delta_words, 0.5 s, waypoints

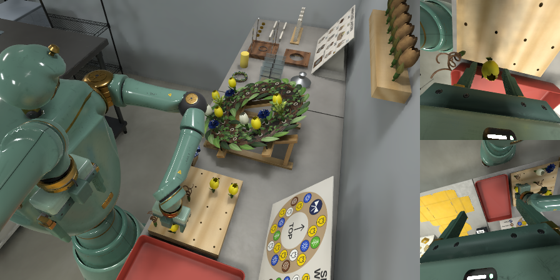R -273 539 285, 0 100 0, 35 0 94, 110. L -134 898 420, -6 100 2, 94 6 -34, 56. Base. Camera 971, -1 75 67, 100 1 0

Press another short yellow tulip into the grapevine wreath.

R right 0 L right 1 down 13 tipaway 0 close 3 B500500500
